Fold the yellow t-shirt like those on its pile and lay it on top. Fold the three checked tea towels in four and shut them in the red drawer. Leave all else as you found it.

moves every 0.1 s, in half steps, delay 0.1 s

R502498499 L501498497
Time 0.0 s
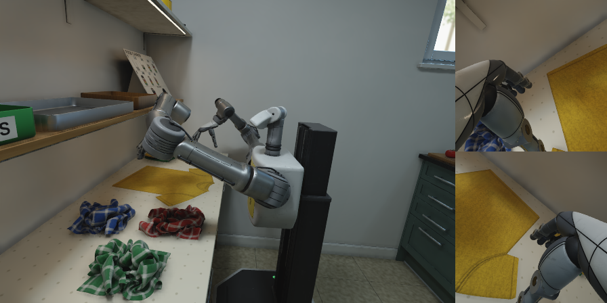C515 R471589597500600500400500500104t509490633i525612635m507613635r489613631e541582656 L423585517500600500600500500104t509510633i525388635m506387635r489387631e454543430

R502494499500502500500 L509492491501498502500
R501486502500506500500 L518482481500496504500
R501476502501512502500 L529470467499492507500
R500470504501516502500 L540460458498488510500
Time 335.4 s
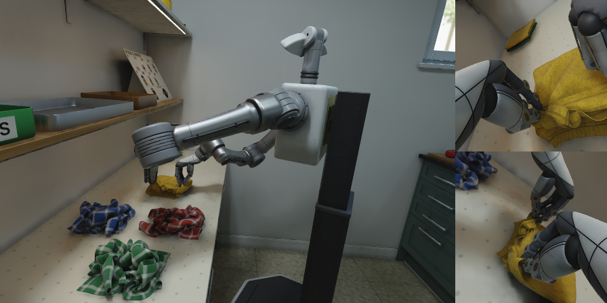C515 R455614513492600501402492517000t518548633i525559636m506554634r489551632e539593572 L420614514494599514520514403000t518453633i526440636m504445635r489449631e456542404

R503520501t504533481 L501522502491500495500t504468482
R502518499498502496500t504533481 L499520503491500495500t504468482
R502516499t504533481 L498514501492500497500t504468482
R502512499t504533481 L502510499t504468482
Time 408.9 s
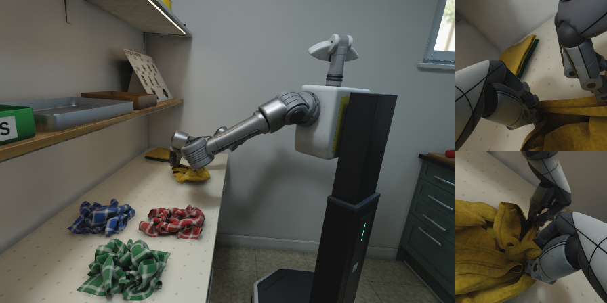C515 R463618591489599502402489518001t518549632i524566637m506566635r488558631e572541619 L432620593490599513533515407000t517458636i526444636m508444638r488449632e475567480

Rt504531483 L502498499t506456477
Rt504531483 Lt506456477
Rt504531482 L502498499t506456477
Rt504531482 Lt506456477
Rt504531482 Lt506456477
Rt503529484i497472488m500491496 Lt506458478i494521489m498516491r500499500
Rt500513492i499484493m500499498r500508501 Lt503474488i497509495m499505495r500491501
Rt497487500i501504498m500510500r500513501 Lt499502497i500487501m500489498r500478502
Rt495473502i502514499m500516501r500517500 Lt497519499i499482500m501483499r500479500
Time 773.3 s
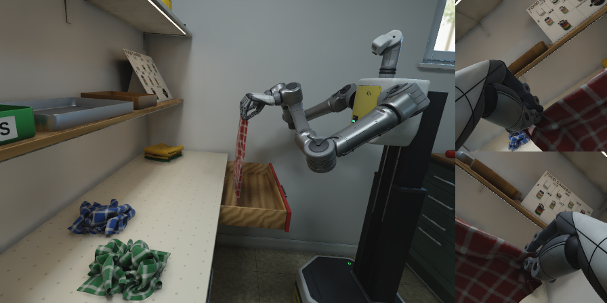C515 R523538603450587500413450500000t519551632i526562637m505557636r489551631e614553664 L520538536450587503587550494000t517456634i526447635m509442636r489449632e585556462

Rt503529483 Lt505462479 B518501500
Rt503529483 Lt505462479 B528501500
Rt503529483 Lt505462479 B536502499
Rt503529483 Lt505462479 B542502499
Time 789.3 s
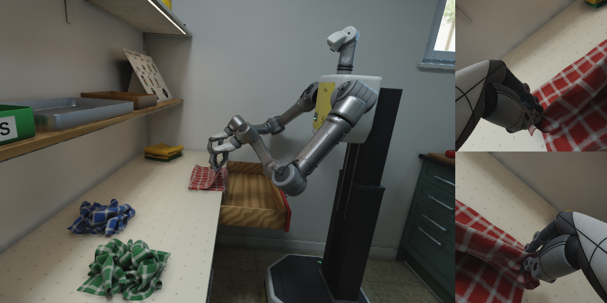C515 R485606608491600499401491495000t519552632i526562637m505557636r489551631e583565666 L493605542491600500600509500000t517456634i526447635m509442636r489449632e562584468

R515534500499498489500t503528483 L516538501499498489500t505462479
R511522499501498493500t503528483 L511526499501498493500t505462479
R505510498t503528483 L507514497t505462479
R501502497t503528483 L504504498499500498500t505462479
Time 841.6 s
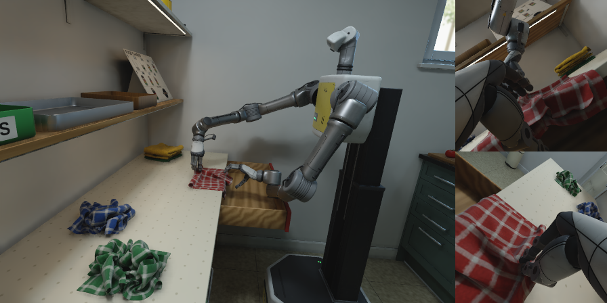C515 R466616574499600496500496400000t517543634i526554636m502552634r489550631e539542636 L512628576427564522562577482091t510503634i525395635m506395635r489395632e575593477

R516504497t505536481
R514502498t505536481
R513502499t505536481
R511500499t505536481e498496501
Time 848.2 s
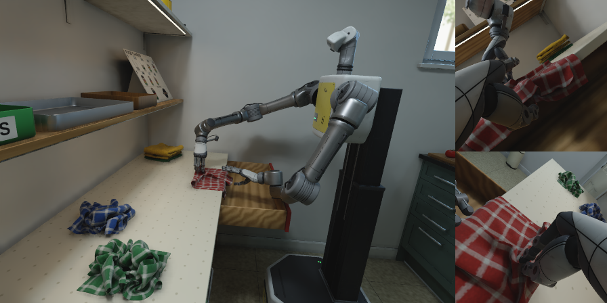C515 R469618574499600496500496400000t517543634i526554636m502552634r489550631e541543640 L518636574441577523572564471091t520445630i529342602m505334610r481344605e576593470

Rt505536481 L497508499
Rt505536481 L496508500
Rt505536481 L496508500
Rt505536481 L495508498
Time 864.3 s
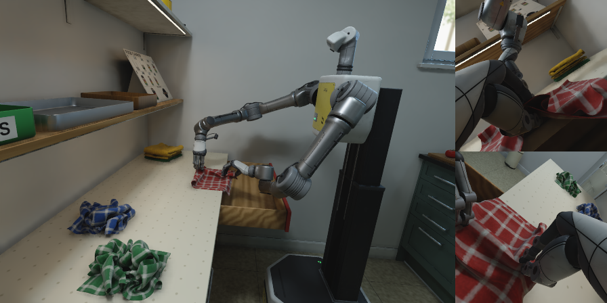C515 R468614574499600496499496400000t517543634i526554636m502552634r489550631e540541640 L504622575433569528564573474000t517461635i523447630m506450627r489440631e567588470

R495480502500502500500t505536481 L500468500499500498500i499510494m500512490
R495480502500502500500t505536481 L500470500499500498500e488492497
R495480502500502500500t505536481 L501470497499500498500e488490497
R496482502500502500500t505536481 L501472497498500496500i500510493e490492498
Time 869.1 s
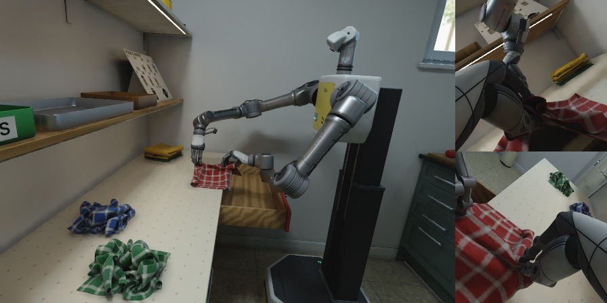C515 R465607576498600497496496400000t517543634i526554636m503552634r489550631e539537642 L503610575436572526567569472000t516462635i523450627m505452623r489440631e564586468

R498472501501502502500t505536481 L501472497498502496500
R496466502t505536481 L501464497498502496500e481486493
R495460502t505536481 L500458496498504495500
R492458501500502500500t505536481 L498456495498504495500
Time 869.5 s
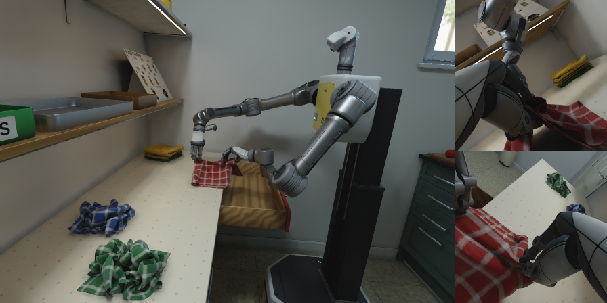C515 R464602576498600497495497400000t517543634i526554636m503552634r489550631e539535643 L502604575438574527568567470000t516462635i523450627m505452623r489440631e562584467

R492458501t505536481 L497454493498502495500
R493458503500504500500t505536481 L497454493498502495500
R491458504499506503500t505536481e494476505 L497456493497506493500e471476489
R491460504499508503500t505536481 L497456493495508494500e467470486
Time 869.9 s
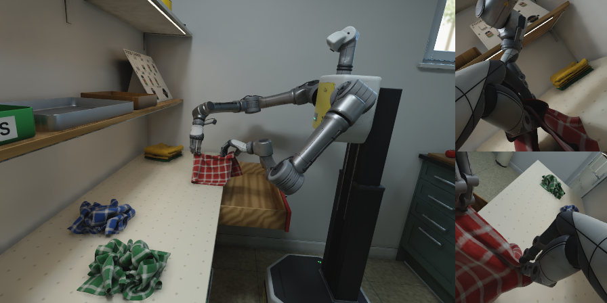C515 R463593577498600497492497400000t517543634i526554636m503551634r489550631e539531644 L501595574442577527570563467000t516462635i523450627m505452623r489440631e558581465

R492460506499512503500t505536481 L496456491496508495500e467468484
R490458507500514504500t505536481 L492456488495508494500
R488460508500514504500t505536481 L492456486495508494500
R488462508499512503500t505536481m503490495 L492456486495508494500
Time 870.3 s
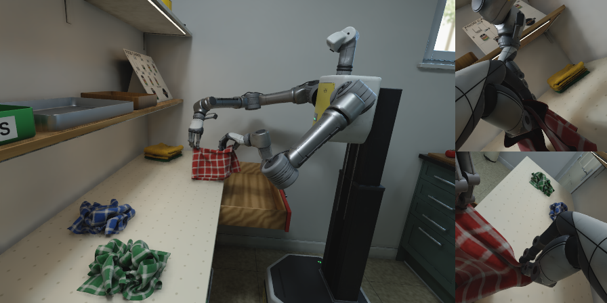C515 R461585578496600497484496401000t517543634i526554636m503551634r489550631e539526648 L499586572448581527570559460000t516462635i523450627m505452623r489440631e551574462

R490464507499512503500t505536481 L490462487496508495500
R490468507500510504500t505536481 L491466489496508495500
R492476506502508504500t505536481 L496474491498506496500
R495482504t505536481 L499480494498504496500
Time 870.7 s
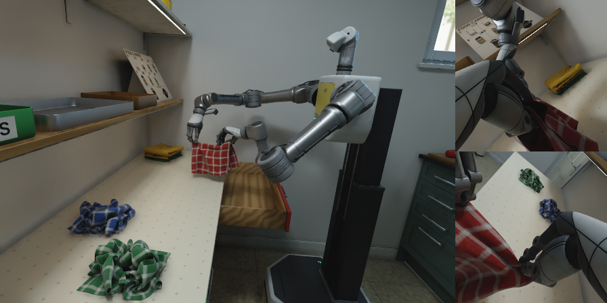C515 R458579579494600497476495403000t517543634i526554636m503551635r489550631e540523651 L496579570452583528570555454000t516462635i523450627m505452623r489440631e545567458

Rt505536481 L502490495m500511490
Rt505536481
Rt505536481
Rt505536481
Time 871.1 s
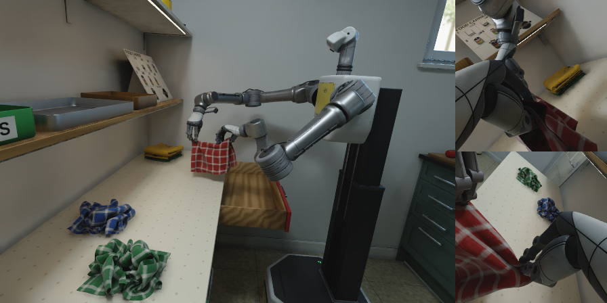C515 R458577580494600497475496403000t517543634i526554636m503551635r489550631e540522651 L495578570454584528570554453000t516462635i523450627m505452623r489440631e544565457

Rt505536481
Rt505536481
Rt505536481
Rt505536481 B498501493
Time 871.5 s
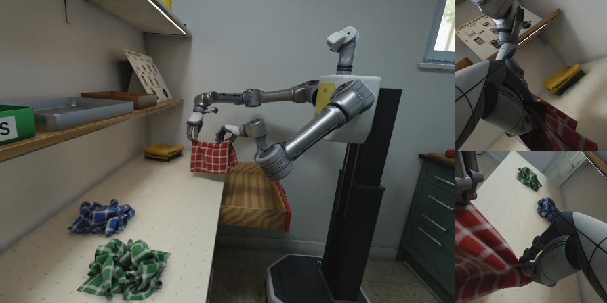C515 R458577580494600497475496403000t517543634i526554636m503551635r489550631e540522651 L495578570454584528570554453000t516462635i523450627m505452623r489440631e544565457

Rt505536481 B495503478
Rt505536481 B492506462
Rt505536481 B489509448
Rt505536481 L508496499 B487511439
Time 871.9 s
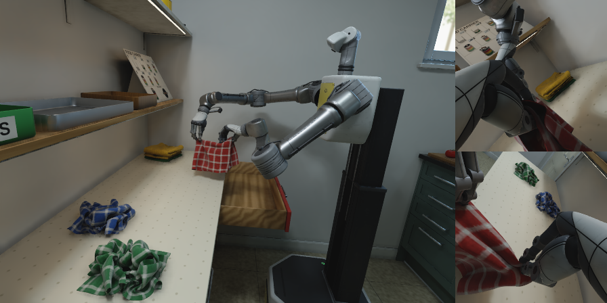C515 R464577593494600498467496406000t517543634i526554636m503551635r489550631e549521656 L500578580456584531566554447000t516462635i523450627m505452623r489440631e541565462

Rt505536481 B487511435
Rt505536481 B487510436
Rt505536481 B488509443
Rt505536481 B490508455
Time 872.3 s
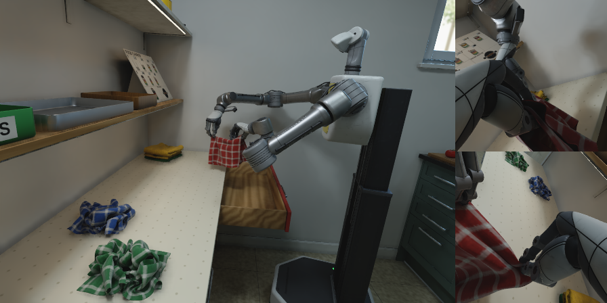C515 R483577620493600499450496414000t517543634i526554636m503551635r489550631e577522666 L516578600463584539554554436000t516462635i523450627m505452623r489440631e533565477

R497498499t505536481 B494505471
Rt505536481
Rt505536481
R496500502500502500500t505536481
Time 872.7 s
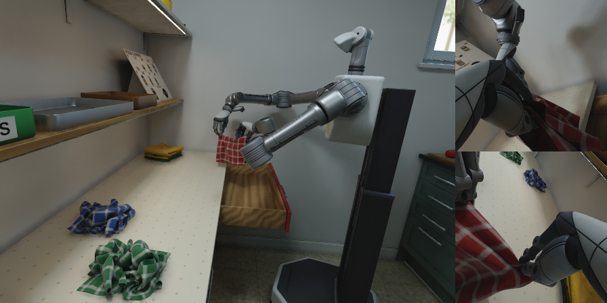C515 R491577629493600499444495418000t517543634i526554636m503551635r489550631e592522668 L523577607466584542550554432000t516462635i523450627m505452623r489440631e530565484

Rt505536481
R504496498501500502500t505536481
R502496499t505536481
Rt505536481
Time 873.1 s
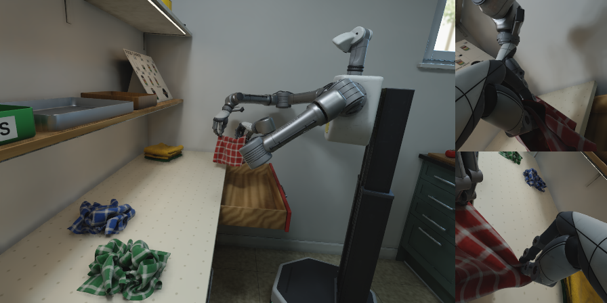C515 R491577629493600499443495418000t517543634i526554636m503551635r489550631e592522669 L523578607466584542550554432000t516462635i523450627m505452623r489441631e530565484

R498498501t505536481
Rt505536481
Rt505536481
R503498497500500500500t505536481 L503498497
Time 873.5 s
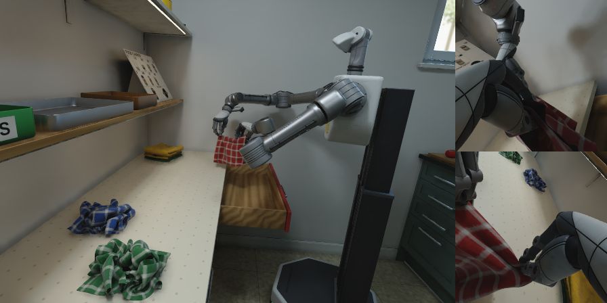C515 R490577629493600499443495418000t517543634i526555636m503551635r489550631e592522668 L522578607466584542550554432000t516462635i523450627m505452623r489440631e530565484

Rt505536481 L501498497
R496496502501502502500t505536481 L496496495500502500500
R491496504501506502500t505536481 L487494495498504501500
R484494509499512503500t505536481 L475494494496508502500
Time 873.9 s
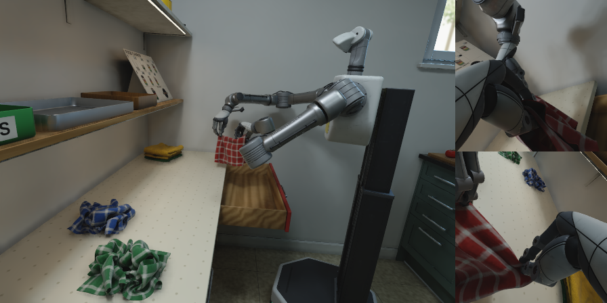C515 R490577629493600499442495419000t517543634i526554636m503551635r489550631e592522668 L521577607466584542549554431000t516462635i523450627m505452623r489440631e530564484

R479494512497516503500t505536481 L465494492496510502500m500510490
R477494513497518503500t505536481 L458494490496512500500
R474492514499520503500t505536481 L455492492494514501500
R474492516500522504500t505536481 L453492493494516501500
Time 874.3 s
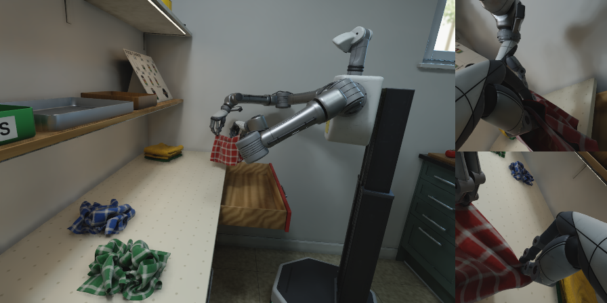C515 R485576631492600498433493426000t517543634i526554636m503551635r489550631e591522668 L513577606469586541543552426000t516462635i523450626m505452622r489441631e526558480

R476494515498522505500t505536481 L453492493494516501500e469444481
R476494515498522505500t505536481 L453492493494514501500e471444485
R478494514498522505500t505536481 L451492494495514502500e475448489
R478496514498522505500t505536481 L454494495496516500500
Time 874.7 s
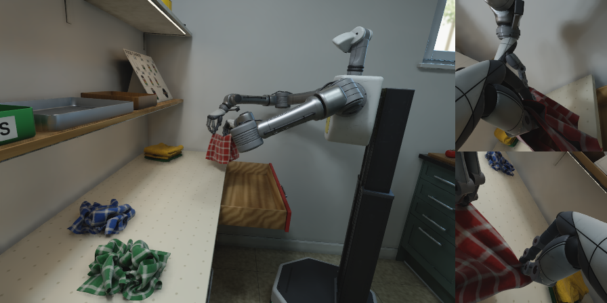C515 R479575635489599498422490438000t517543634i526555636m503551635r489550631e590522667 L503576605473587540533548419000t516462635i523450626m505452622r489441631e520547476

R478496514500520504500t505536481 L452492496496514500500m500510490
R480496514499520503500t505536481 L452494496494514501500
R482496513498522505500t505536481 L452496496494514501500
R482498513498522505500t505536481 L452496496495516502500
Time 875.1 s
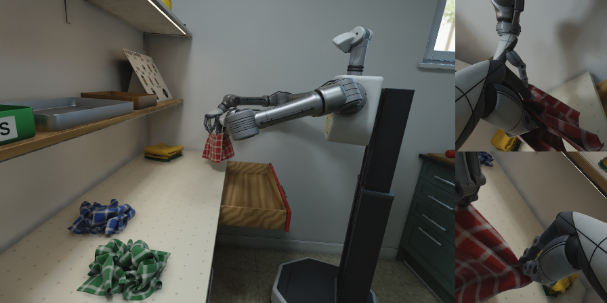C515 R474575638486599498413487452000t517544634i526555636m503551635r489550631e589522666 L493575605477589540523545414000t516462635i523450626m505452622r489440631e515537475

R482500515499522503500t505536481 L454496497493516503500
R482500515499522503500t505536481 L453496497492514501500
R484500514497522503500t505536481e489504490 L453496499494514501500
R484500514497520503500t505536481 L453496499492516501500
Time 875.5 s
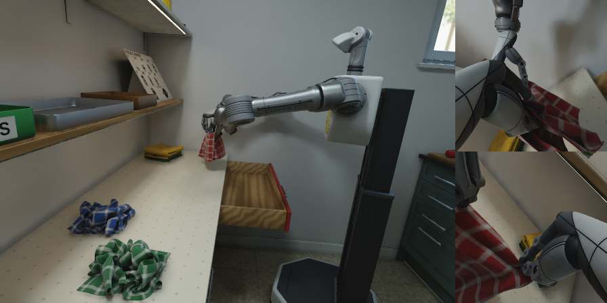C515 R470575641484599498407484467000t517544634i526555636m503551635r489550631e588524665 L483575606480590538512541409000t516462635i523450626m505452622r489440631e511524478

R484498514499520503500t505536481m503490494 L452498502492516501500
R486500513499522503500t505536481i493476488 L453496504493514503500m500510490
R487502515497522503500t505536481 L453498504493514503500i499511492
R489502514497522503500t505536481 L452498504493514503500
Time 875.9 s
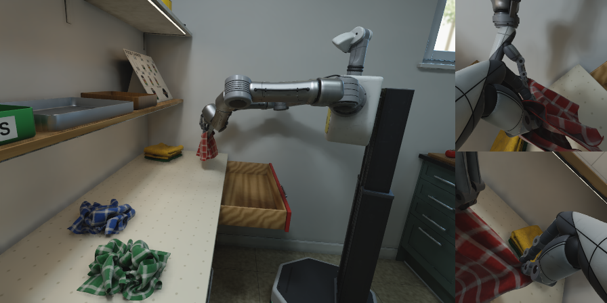C515 R466575644482598498403482482000t517544634i526555636m502551635r489549631e587525664 L473576607483592536500536407000t516462635i523450626m505452622r489440631e509508487

R488502512499522503500t505536481 L452496506492514501500
R488502512499520503500t505536481 L456496505492514501500i499512492m500510490
R492502510499518503500t505536481 L462496504493512503500
R495502509499514503500t505536481 L472496502495508502500
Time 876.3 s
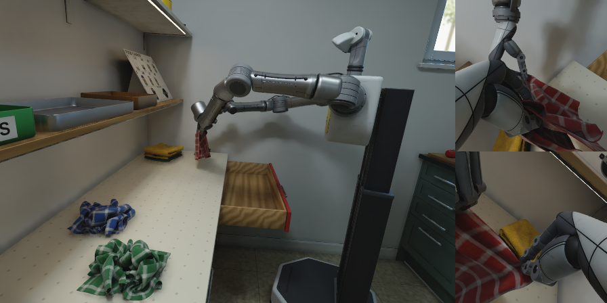C515 R462576646480598499402480498000t517544634i526555636m503551635r489549631e585529661 L464576609486594533489531406000t516462635i522450626m505453621r489440632e511497504

R498502505501510502500t505535481 L480496500496506502500
R502500504t505535481 L488496497
R503498501t505535481 L496498495499500503500m500510490
R503498501500502500500t505535481
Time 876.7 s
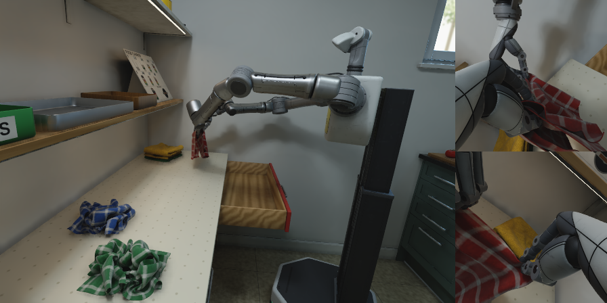C515 R461576647479598500402479504000t517544634i526555636m503551635r489549631e585530660 L460576610487594531484529406000t516462635i523450626m505453621r489440631e513498512

Rt505535481
R504500500502500499500t505535481
Rt505535481
Rt505535481
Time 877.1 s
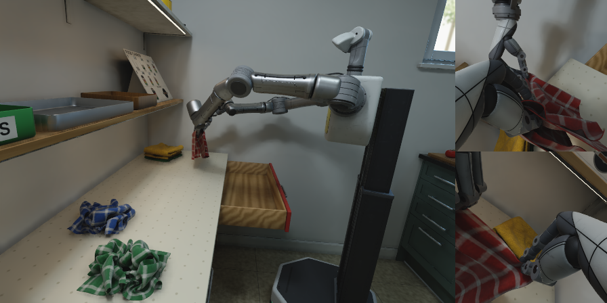C515 R461576647479598500402479504000t517544634i526555636m503551635r489549631e585531660 L460576610487594531484529406000t516462635i523450626m505453621r489440631e513498512

Rt505535481
R504500500t505535481 L501498493
R509508500501500502500t505535481 L506506493
R514518502t505535481 L510518493499500503500m500510490
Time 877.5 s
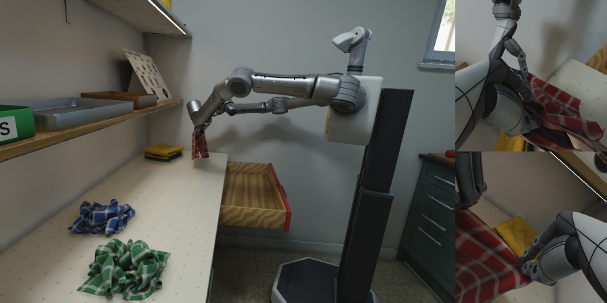C515 R461576647479598500402479504000t518544634i526555636m503551635r489549631e585531660 L460576610486594531484529406000t516462635i523450626m505453621r489440631e513498512

R521532502502500504500t505535481 L516530493500500504500
R526540504501500506500t505535481 L520538491499498507500
R530546504501500508500t505535481 L524544491500498509500i498512492
R535548504501500508500t505535481 L527546492500498509500
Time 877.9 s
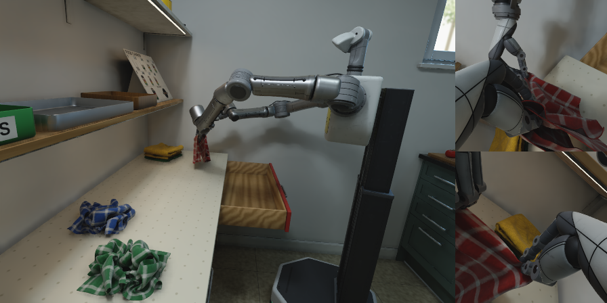C515 R465583648475597500403475504000t517544634i526555636m503551635r489549631e589536661 L463584610483594531483528405000t516462635i523450626m505452621r489440631e512501510

R537550503501500506500t505535481 L532546492500498509500
R538548502501500506500t505535481 L534544493501498508500i498511492
R543546502501500506500t505535481 L538544492501500506500
R543546502501500508500t505536481 L540544491499500507500
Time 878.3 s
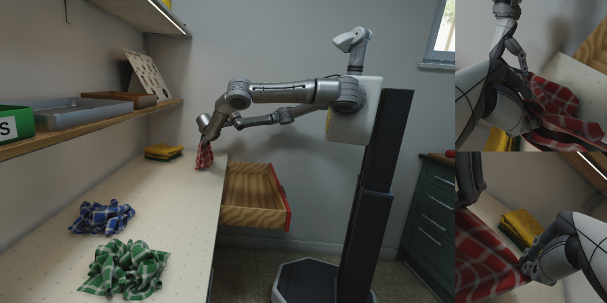C515 R472594648470595500405470504000t517544634i526555636m503551634r489549631e597547663 L470594610478592531482527405000t516462635i523450625m505452621r489440631e511510503

R543544502t505536481 L539544493499498507500
R543546502502500504500t505535481 L539544493501498506500
R543544502502498504500t505535481 L538542492
R543546502502500504500t505535481e536532497 L538542492502500504500
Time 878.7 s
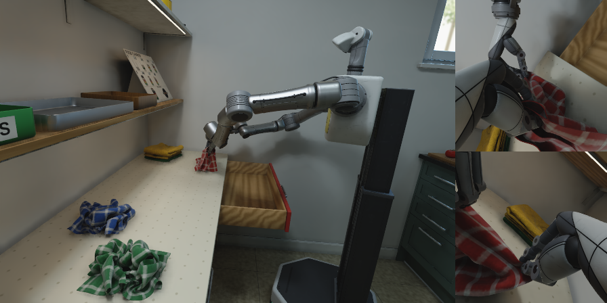C515 R480603648466594501406466504000t517544634i526555636m503551634r489549631e607556663 L479603610474592530481526405000t516462635i523450625m505452621r489440631e512522498

R543544502t505536481e535530495 L539542493500500504500i498512492
R543544502501500502500t505536481 L536542492
R538538502t505535481 L534538493501498502500
R535534504501500502500t505535481 L530534493501498502500
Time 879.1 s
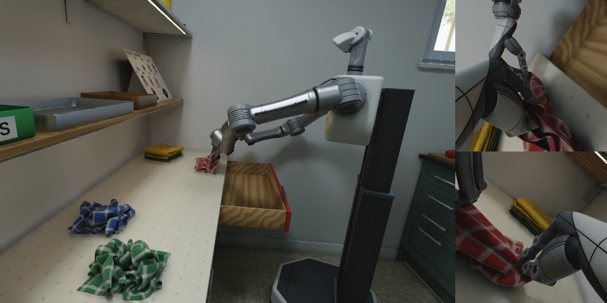C515 R488612648464593501407464503000t518544634i526555636m503551634r489549631e616563662 L486612610472591530480525405000t516462635i523450625m505452621r489440631e514534494

R526526504t505535481 L523526492
R519518502t505535481 L516516493
R511508504t505535481 L506508493501498502500
R506504504t505535481
